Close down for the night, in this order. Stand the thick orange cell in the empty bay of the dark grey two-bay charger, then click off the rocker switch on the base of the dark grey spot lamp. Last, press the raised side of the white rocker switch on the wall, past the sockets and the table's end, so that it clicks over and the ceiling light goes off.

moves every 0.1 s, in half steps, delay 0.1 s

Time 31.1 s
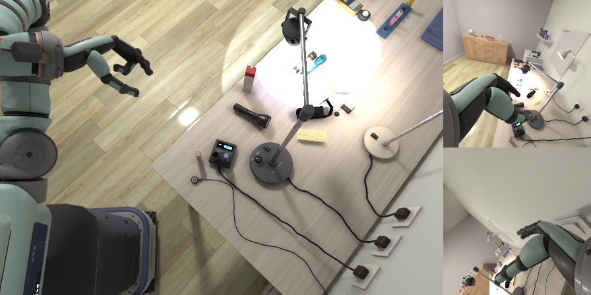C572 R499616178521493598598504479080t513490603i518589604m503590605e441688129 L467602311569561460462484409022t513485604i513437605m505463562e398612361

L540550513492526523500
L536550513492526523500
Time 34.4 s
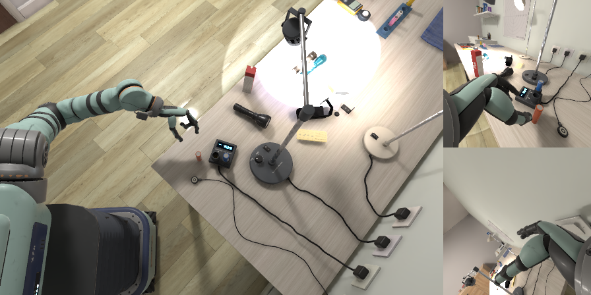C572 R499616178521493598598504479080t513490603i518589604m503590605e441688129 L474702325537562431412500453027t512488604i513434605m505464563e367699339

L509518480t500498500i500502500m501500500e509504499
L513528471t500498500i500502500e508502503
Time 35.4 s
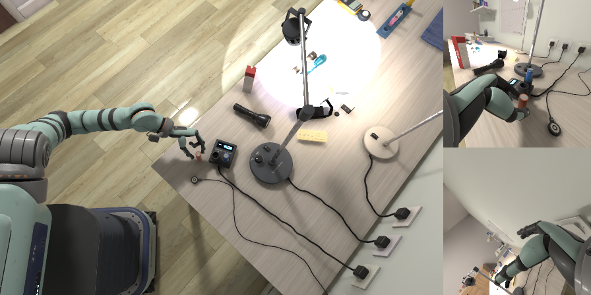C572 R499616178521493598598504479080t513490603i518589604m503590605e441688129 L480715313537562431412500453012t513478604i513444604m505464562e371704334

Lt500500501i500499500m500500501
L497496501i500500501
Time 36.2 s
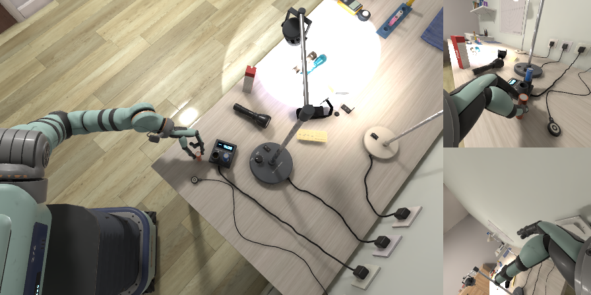C572 R499616178521493598598504479080t513490603i518589604m503590605e441688129 L481715313537562431412500453006t513473605i513446606m505464562e371704334

Lt501487495i502512495m500500497
L498496499t501487496i502513496
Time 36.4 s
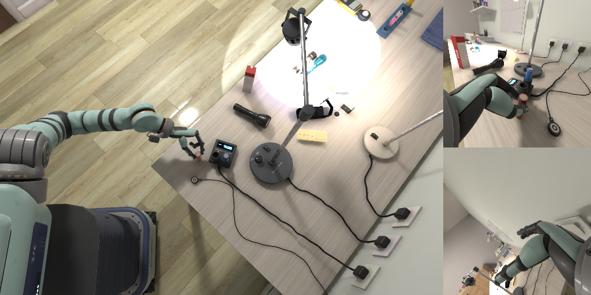C572 R499616178521493598598504479080t513490603i518589604m503590605e441688129 L481715313537562431412500453005t513473604i513447605m505463561e371704334

L498488499500502500500t501487496m500500497
L500476500500504500500
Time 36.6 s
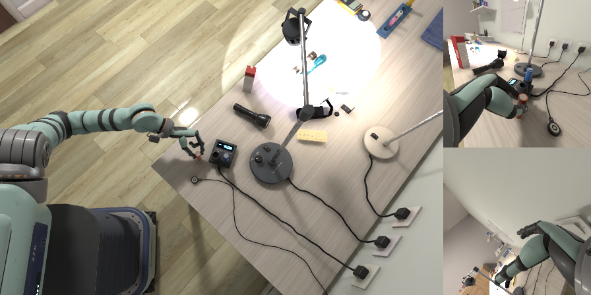C572 R499616178521493598598504479080t513490603i518589604m503590605e441688129 L481714313536562431412500453004t513472604i514447605m505463560e371704334

L504458501500506500500m500500497
L508444501500510500500e531482533
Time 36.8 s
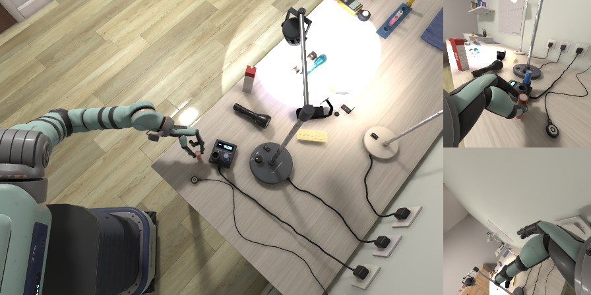C572 R499616178521493598598504479080t513490603i518589604m503590605e441688129 L481710313535562430410500456004t512472604i514447605m505463558e373702337

L523432500498514499500e551478540
L540432500498516499500m500500497e570476543
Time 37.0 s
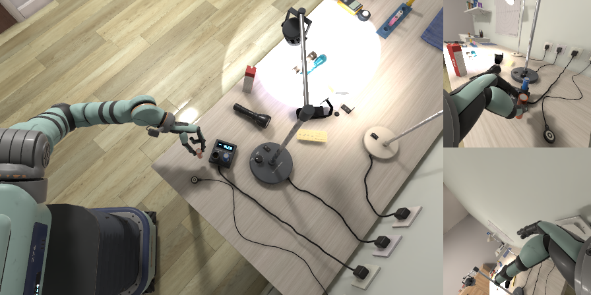C572 R499616178521493598598504479080t513490603i518589604m503590605e441688129 L482705313532562429409500459004t512472604i514447605m505463557e375701339

L551462501500514500500e572482531
L553492500500510500500e564492513
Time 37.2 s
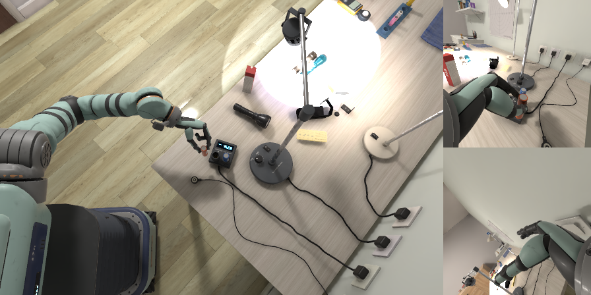C572 R499616178521493598598504479080t513490603i518589604m503590605e441688129 L488698313527562426406500465004t512472604i514447605m505463555e382699344

L539506499501506498500e546500502
L521508501501504498500m500499499e526502499
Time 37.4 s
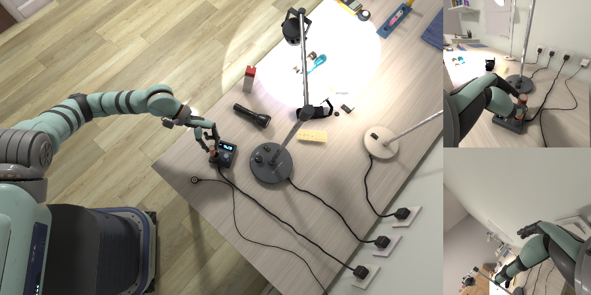C572 R499616178521493598598504479080t513490603i518589604m503590605e441688129 L493699313525562425405500468004t512472604i514447605m505463554e389697346

L506504500
hold
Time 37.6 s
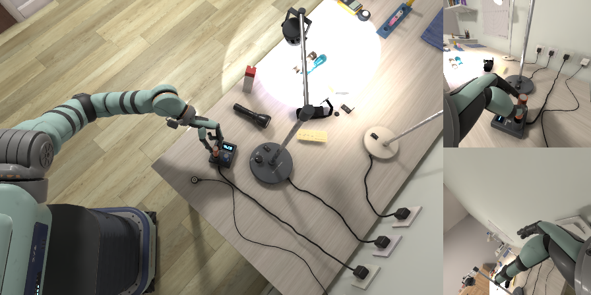C572 R499616178521493598598504479080t513490603i518589604m503590605e441688129 L495700313524562425405500469005t512472604i514447605m505463553e392698346

L498496499
hold
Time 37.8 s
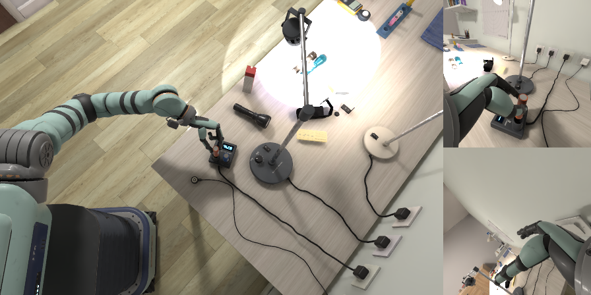C572 R499616178521493598598504479080t513490603i518589604m503590605e441688129 L495700313524562425405500469005t512472604i514447605m505462553e392698345

hold
L496502499
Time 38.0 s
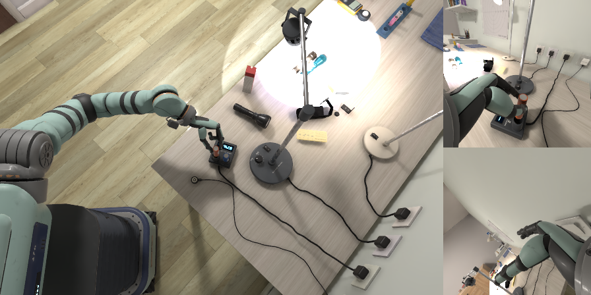C572 R499616178521493598598504479080t513490603i518589604m503590605e441688129 L495700313524562425405500469005t512472604i514447605m505462553e392698345

L494506500
L494506500
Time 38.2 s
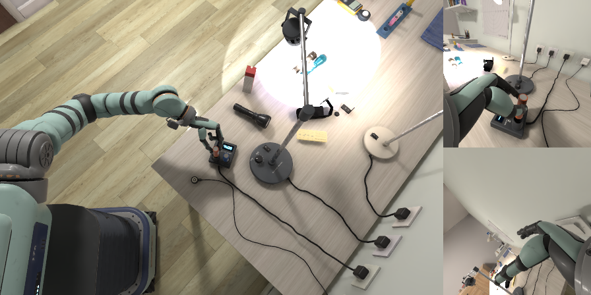C572 R499616178521493598598504479080t513490603i518589604m503590605e441688129 L495701313524562425405500469005t512472604i514447605m505462553e391698345

L496506499
L501506498
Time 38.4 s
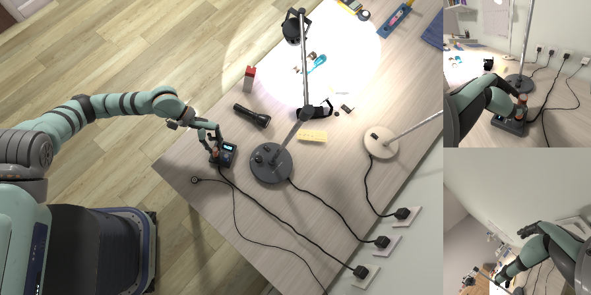C572 R499616178521493598598504479080t513490603i518589604m503590605e441688129 L494702313524562425405500469005t512472604i514447605m505462553e391698345

L503506499
L501506498t503487496
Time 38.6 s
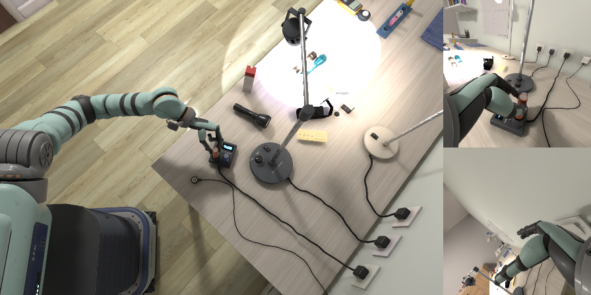C572 R499616178521493598598504479080t513490603i518589604m503590605e441688129 L495703312524562425405500469005t513472604i514447605m505462553e391699344

L498508499
L498496499
